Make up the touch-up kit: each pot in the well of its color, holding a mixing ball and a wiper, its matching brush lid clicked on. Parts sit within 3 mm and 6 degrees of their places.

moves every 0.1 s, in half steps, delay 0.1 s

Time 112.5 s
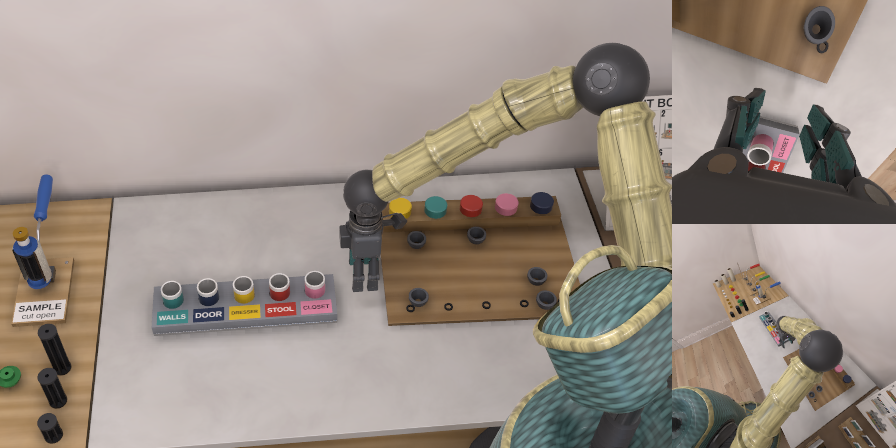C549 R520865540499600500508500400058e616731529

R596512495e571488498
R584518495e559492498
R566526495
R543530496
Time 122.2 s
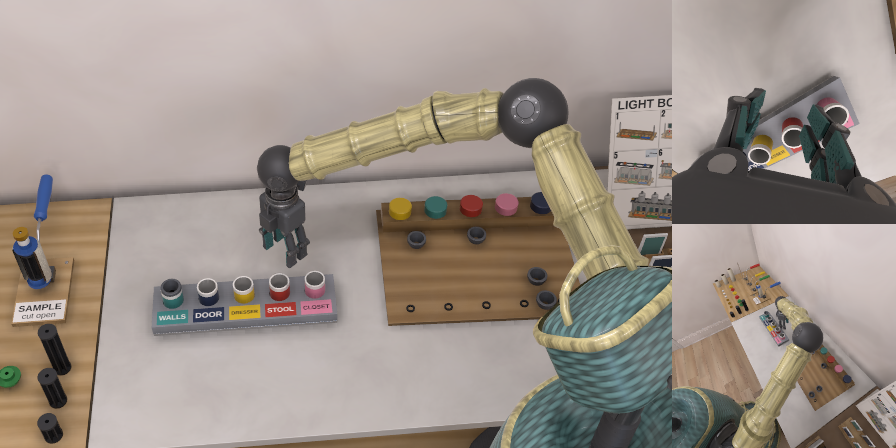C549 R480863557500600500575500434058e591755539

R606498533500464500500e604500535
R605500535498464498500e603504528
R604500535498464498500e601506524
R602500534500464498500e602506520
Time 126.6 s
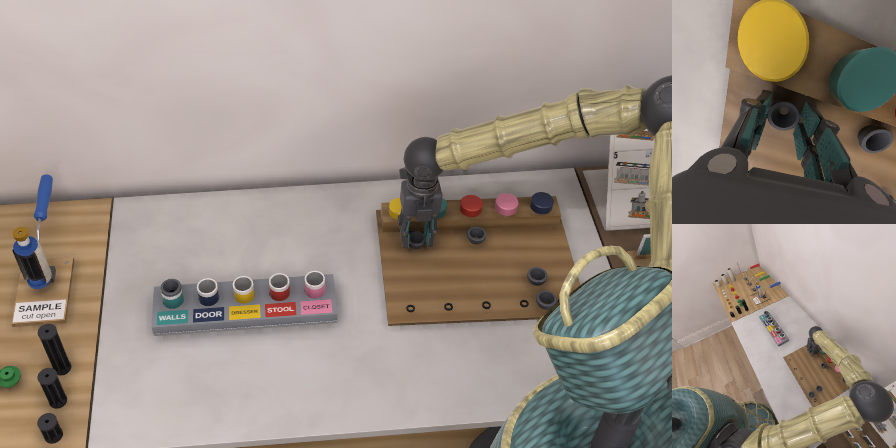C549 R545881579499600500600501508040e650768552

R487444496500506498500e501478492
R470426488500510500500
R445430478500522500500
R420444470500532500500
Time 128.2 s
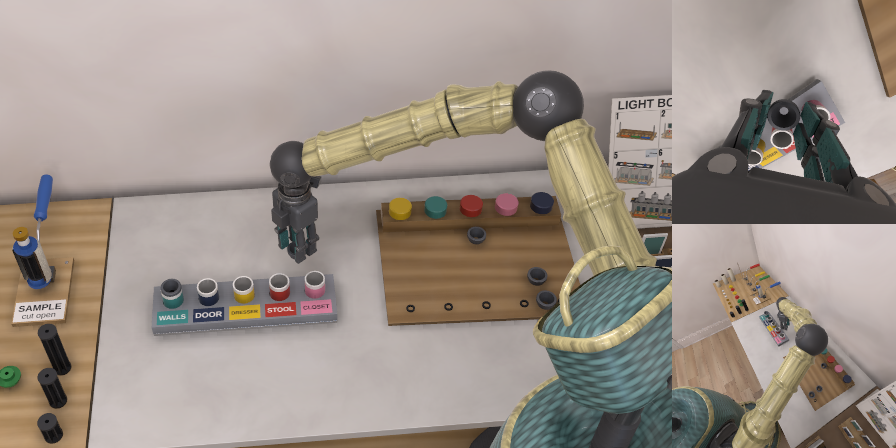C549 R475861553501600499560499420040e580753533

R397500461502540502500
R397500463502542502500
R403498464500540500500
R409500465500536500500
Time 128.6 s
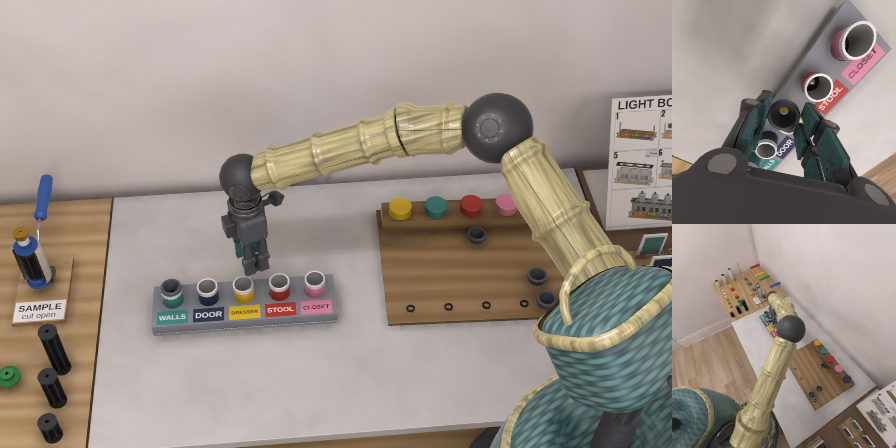C549 R452861544500600500532500405040e559758522

R421500474502530502500e436530462
R441500479502524502500
R460498485500518502500
R477498490500510500500
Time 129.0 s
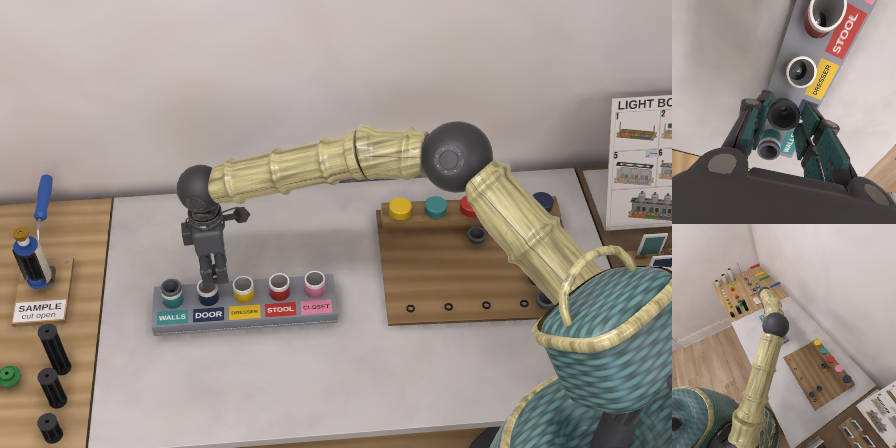C549 R436861538500600500511500401040e548764515

R491500496
hold
hold
hold
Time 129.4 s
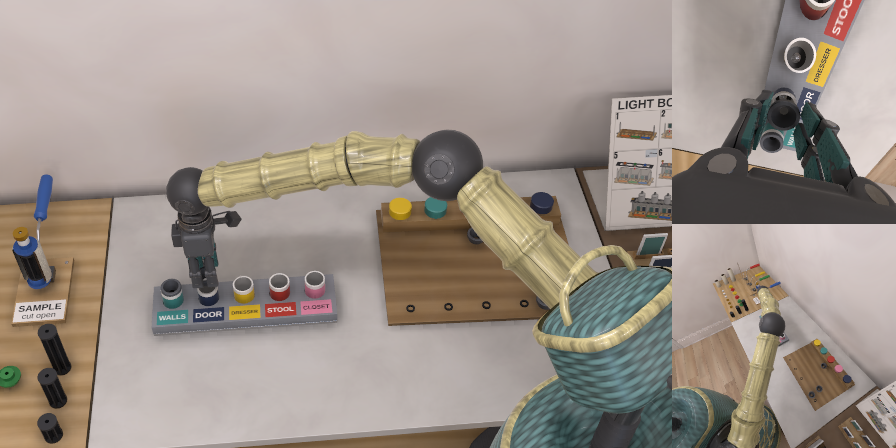C549 R434861537500600500509500400040e546764514

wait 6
R502500500
hold
hold
hold
R500504500
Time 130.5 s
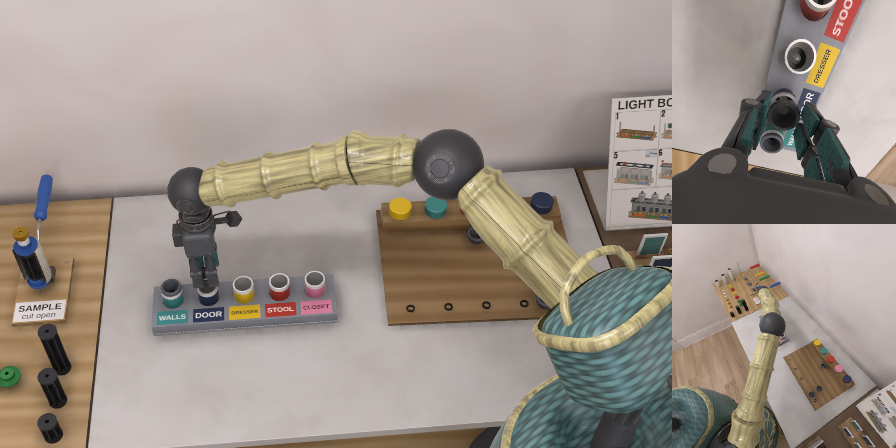C549 R435861537500600500509500400040e547764514

R500514500
R500522500
R500524500
R500520500
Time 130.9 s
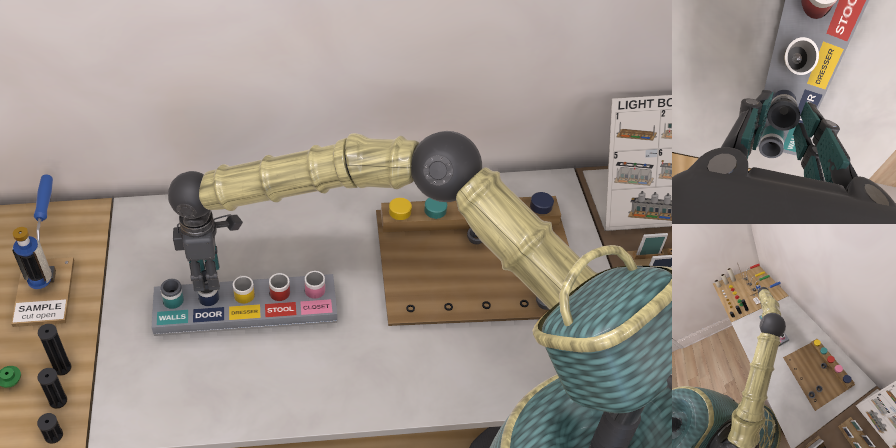C549 R435865538500600500509500400040e546766515

R500518500
R500516500
R500516500
R500510500
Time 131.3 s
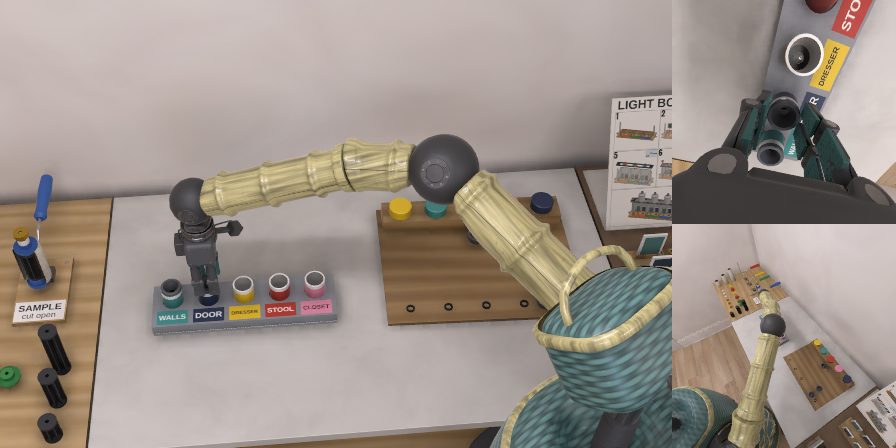C549 R434869538500600500509500400040e545768515

R500504500
hold
hold
hold
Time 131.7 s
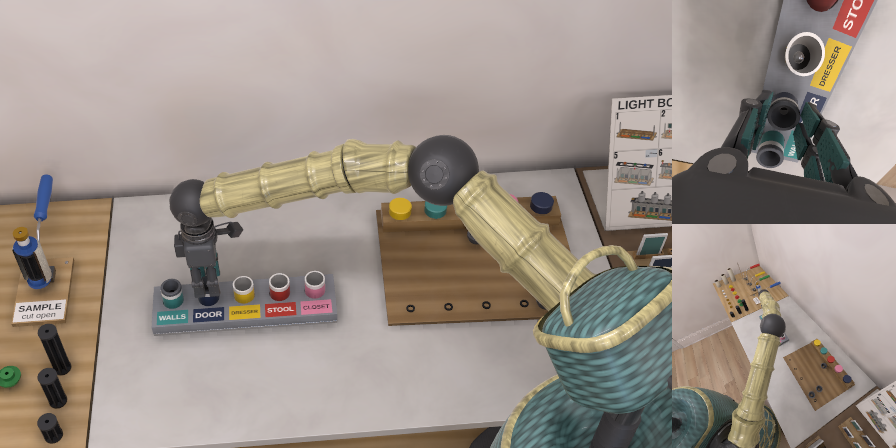C549 R434869538500600500509500400040e545768515

hold
R500502500500502500518
hold
R500498500
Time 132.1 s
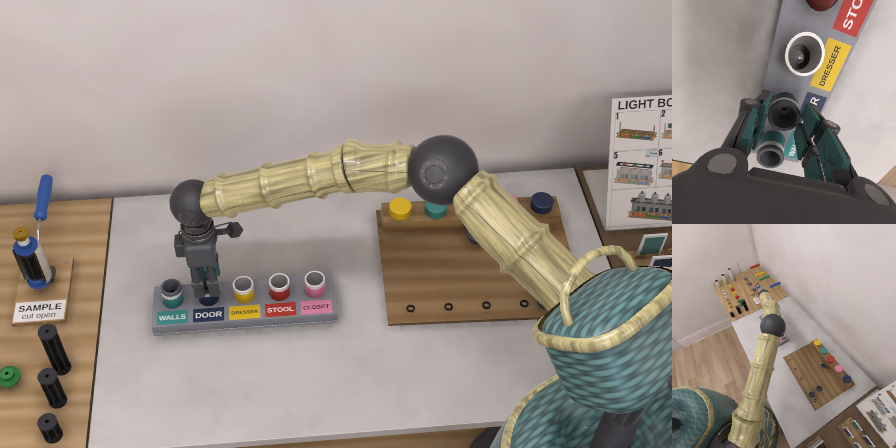C549 R434869538500600500508500400057e545768515

R502492500
R504484501500498500500
R512480502500496500500
R539480511500488500500
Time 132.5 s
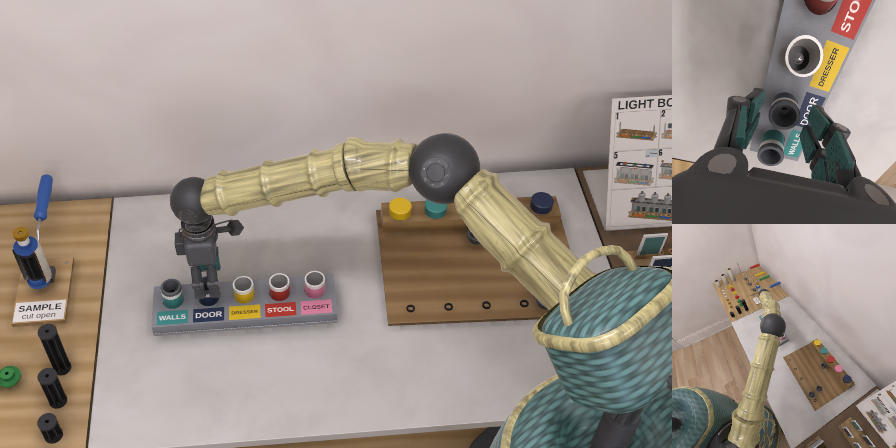C549 R435866538500600500509500400058e546766515

R569482521500480500500
R590486528500474500500
R598492530500470500500e587462548
R601498528500470500500e592470551
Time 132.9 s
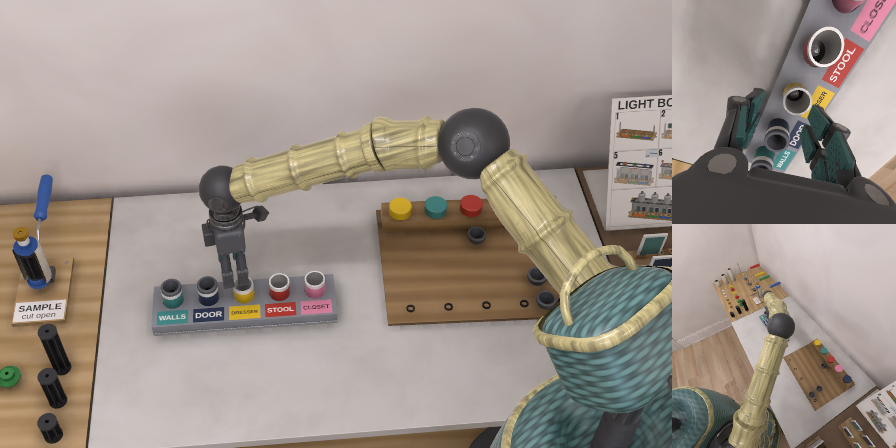C549 R453864543500600501528501404058e562757523

R603498528498470500500
R600498530498468500500
R600498530500468498500
R600500530500470498500e591486537
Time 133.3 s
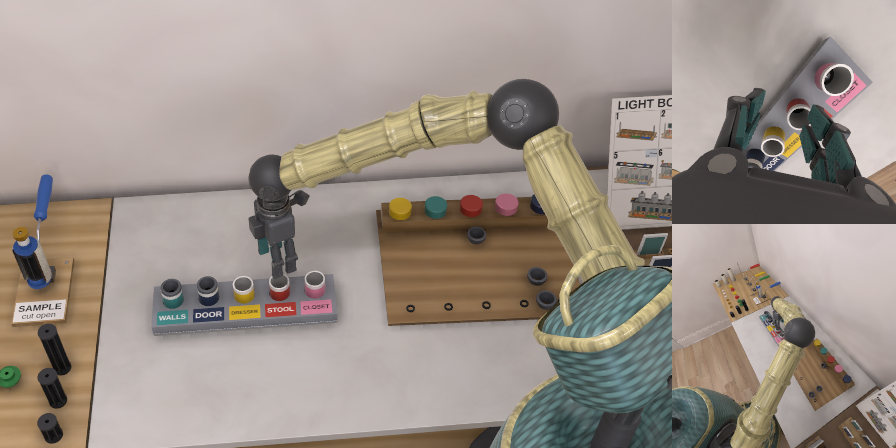C549 R475864550499600500550501413058e582751532

R602500530498470498500
R602500530498470500500
R602500530500470500500
R599498528500470498500e597500525
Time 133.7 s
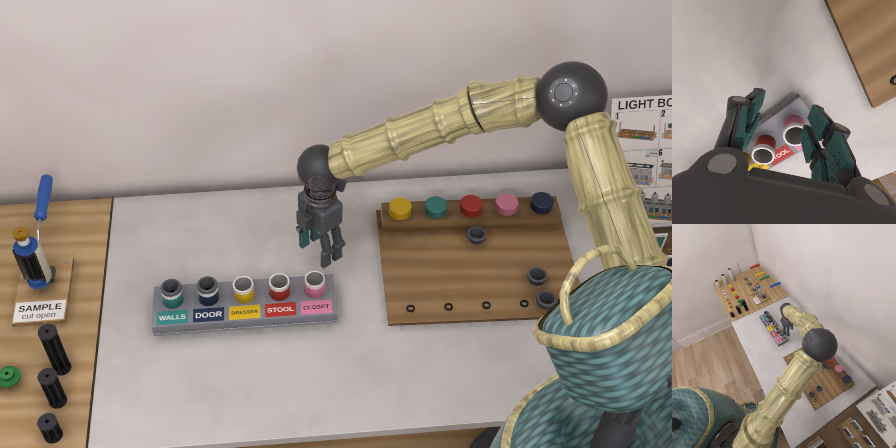C549 R498864557499600500568501427058e603748539

R599500528500470498500
R600500532500470498500
R600498530500468498500
R601498528498468500500e603514514
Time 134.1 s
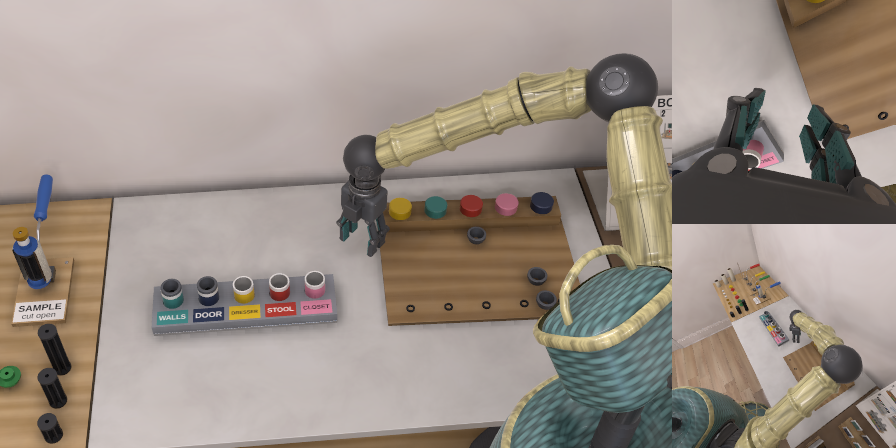C549 R520864564499600501584501445058e625749543

R598500530498470500500e603520512
R600502532500470498500e602520508
R600500530500470498500
R599498528500470500500
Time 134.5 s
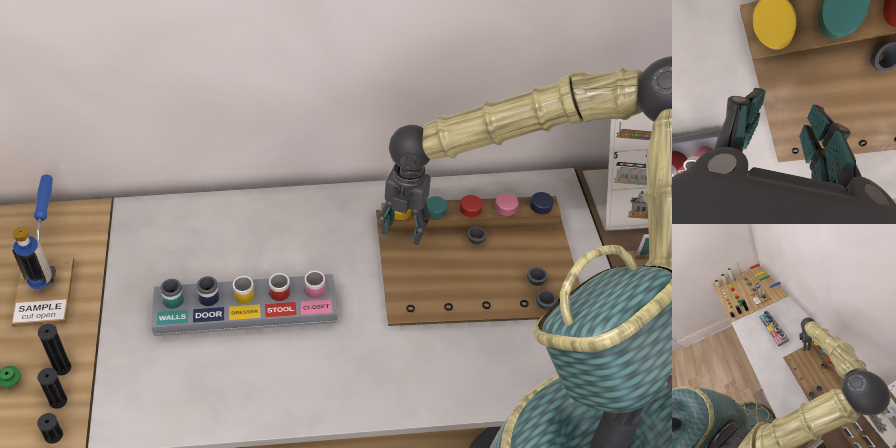C549 R542864571499600500594500466058e648753545

R599500528500470500500
R600506530500470498500e599532493
R598510530500470498500e597538491
R592516529500472498500e587536489
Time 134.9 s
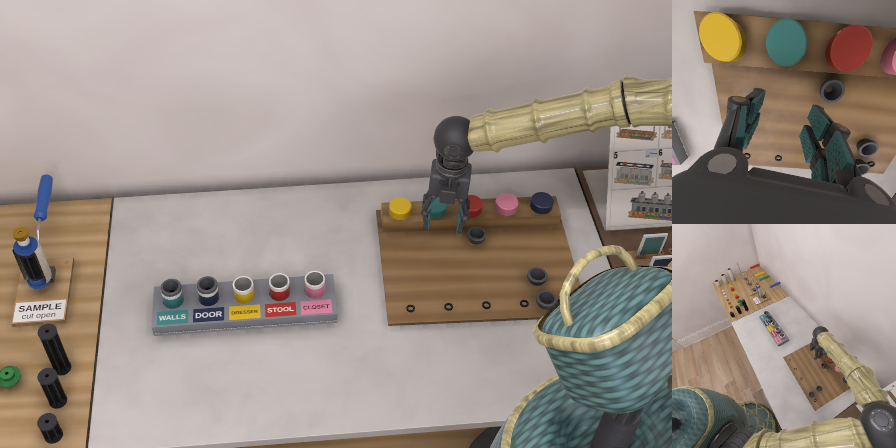C549 R564865577499600500599501488058e671760544

R581522525500474498500e573534491
R560530517500480498500
R541536511500488498500
R519530505500494500500
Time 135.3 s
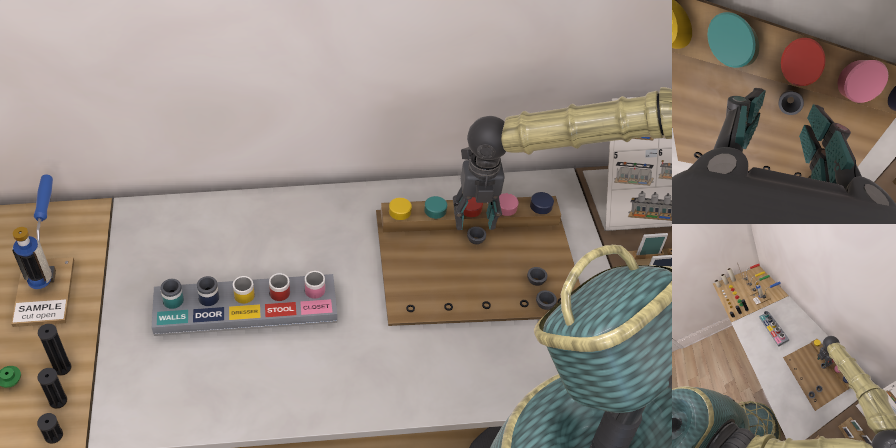C549 R578871582500600500600500504058e683767542

R508520501
R500508500
hold
hold
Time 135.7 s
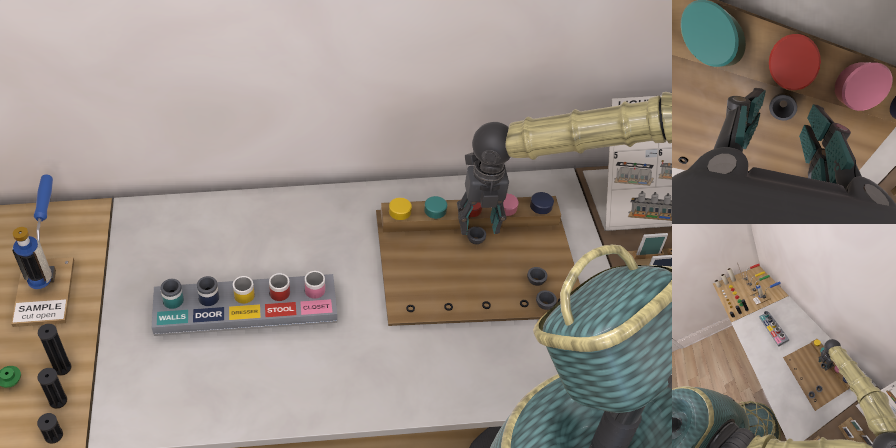C549 R580874582500600499600501504058e683768543

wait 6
R498498498
hold
hold
hold
R498508500
R498516500
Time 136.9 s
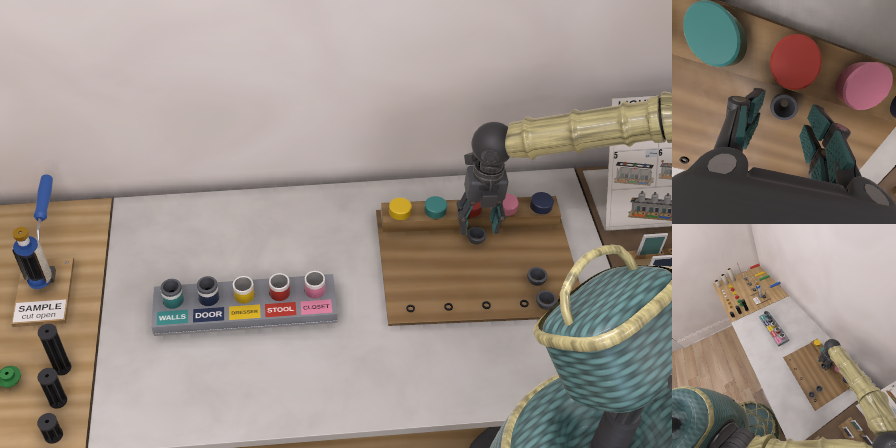C549 R579874582499600500600501504058e683768543

R498524500
R498528500
R498522500e495512507
R500514500502500500478
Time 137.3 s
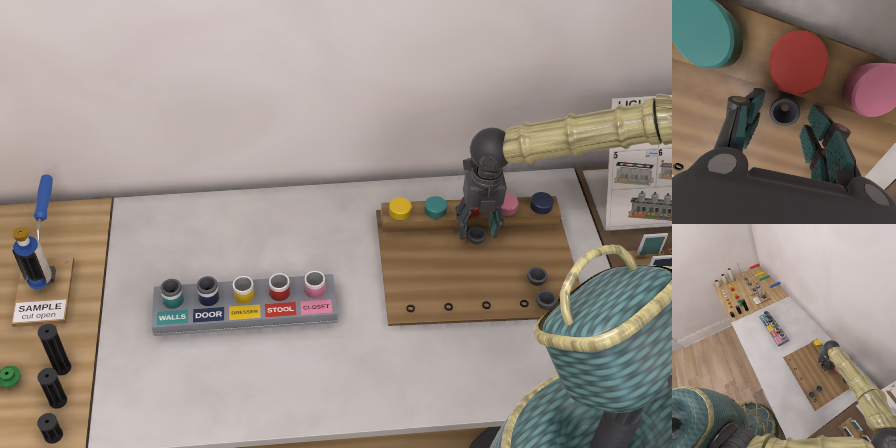C549 R579880582500600499600500504058e681770544

R500506500
R500502498
hold
hold
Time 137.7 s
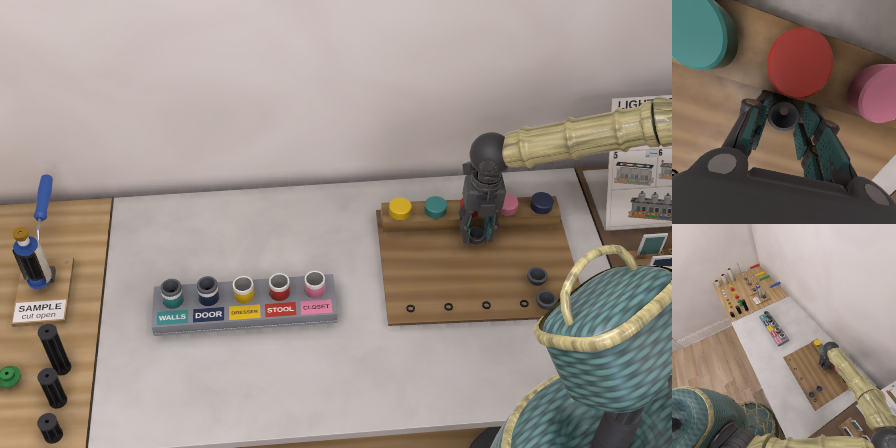C549 R579881582499600500600501504040e681770544

hold
R498500500500500498496
hold
hold
hold
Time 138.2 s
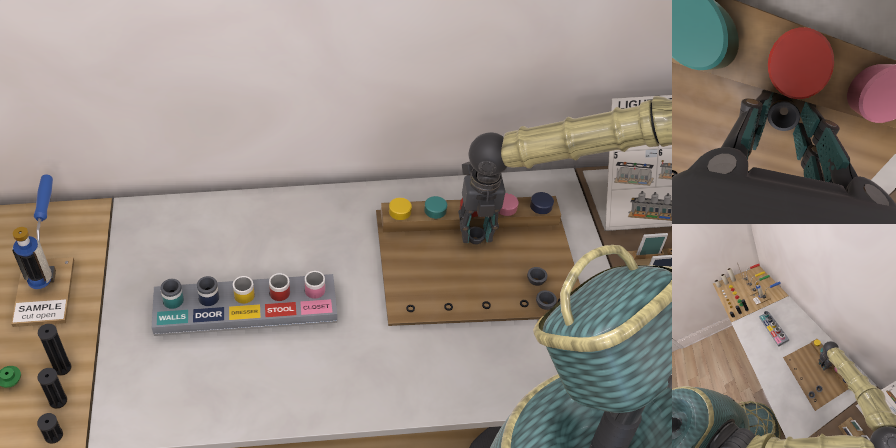C549 R579881582500600500600500504040e680770545

hold
R500500498
R500492498
R500480498
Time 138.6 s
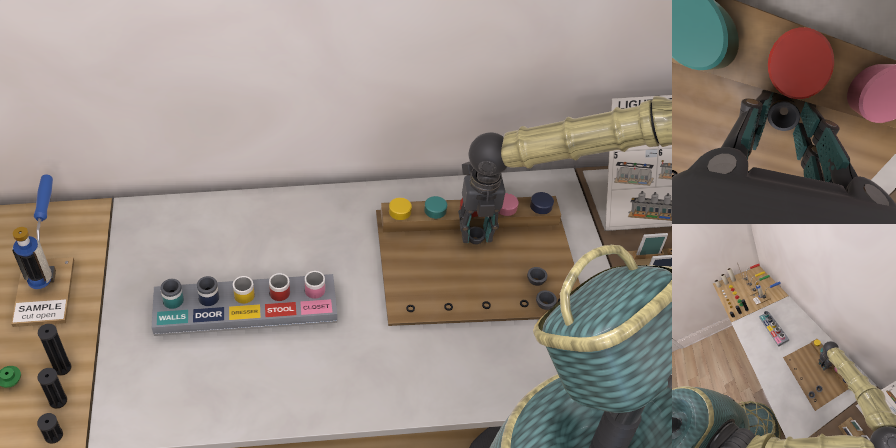C549 R579881582500600500600500504040e681770544

R492456497500502500500
R479432492500506500500e498476489
R454424484500514500500
R429436475498524500500
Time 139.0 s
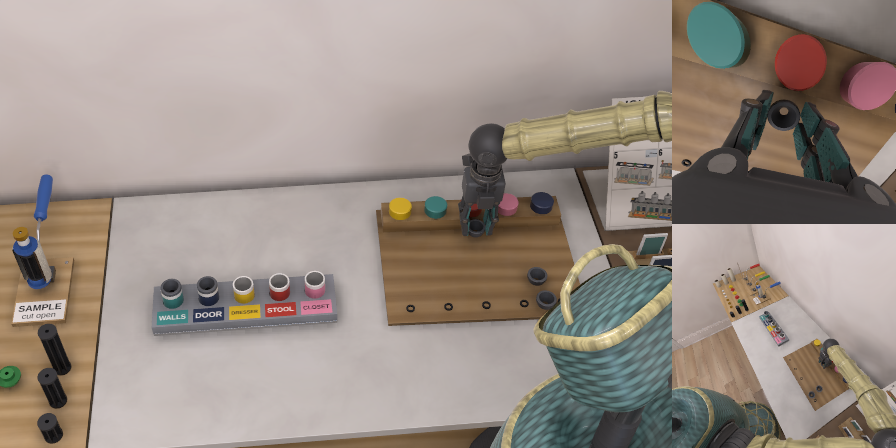C549 R576870581500600501600500501040e679764542

R408454469498532500500
R398472466500536500500e405458509
R395484463500536500500e401466509
R393494463500538500500e397468506
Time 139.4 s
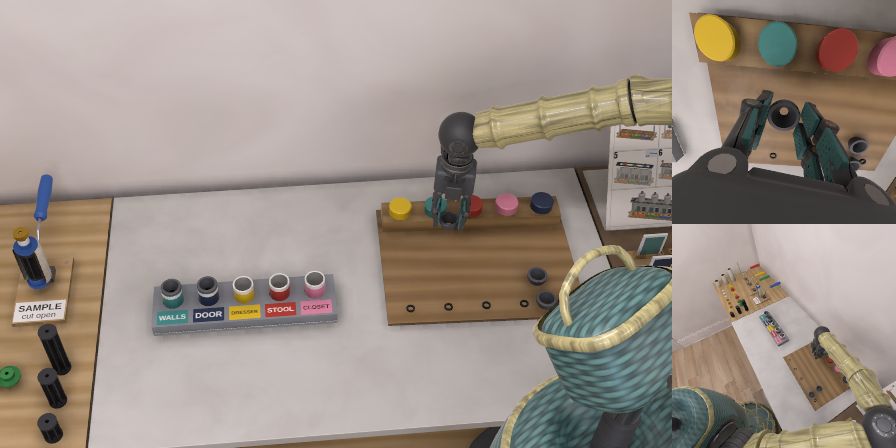C549 R556861574500600500597500477040e659754544

R395498465500538500500e394472501
R393498465500538502500e392474499
R393500463500536502500e393478495
R395500465502536500500e394482491
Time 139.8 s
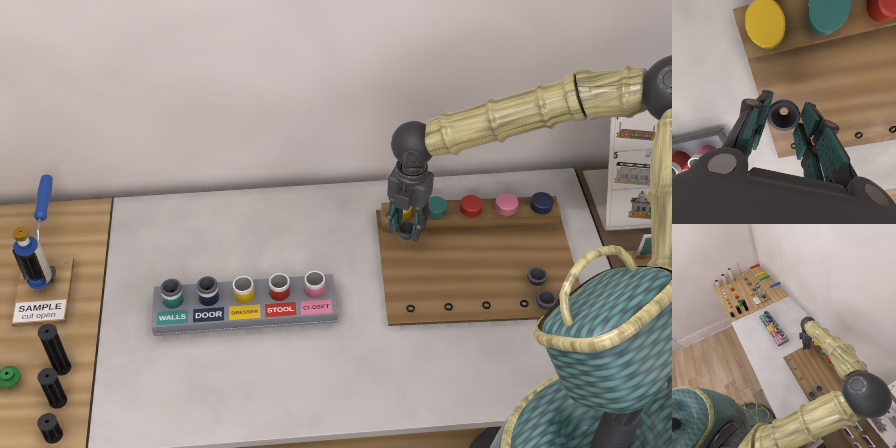C549 R532860566500600500587499450040e635748544

R395500465500536500500
R395498465500538502500
R393500463500538502500
R395500463502536500500e397496476
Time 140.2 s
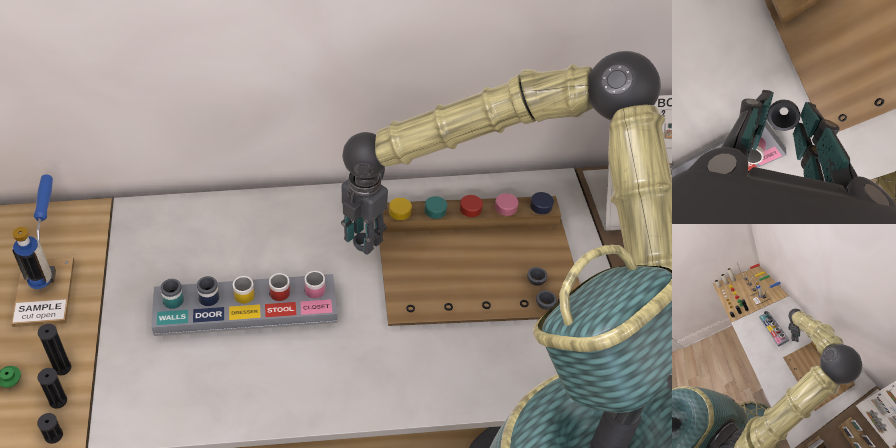C549 R509861558500600500569499428040e611746539

R393498465502536500500e399502472
R395500465500538502500e400504468
R395500465500538502500e401504464
R395498465502536500500e401508462
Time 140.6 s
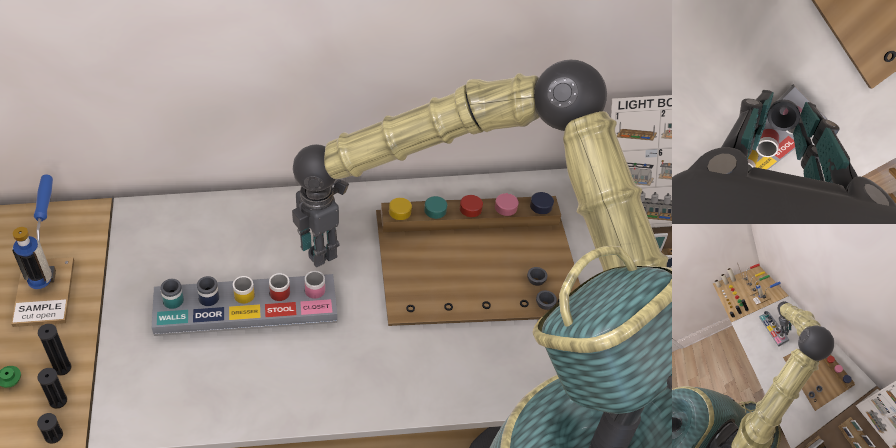C549 R486861550500600499546499411040e588746532

R396500465502536500500e405514461
R398500466500536502500e410518460
R412498470500530502500e423518462
R429500475502524500500e439516469
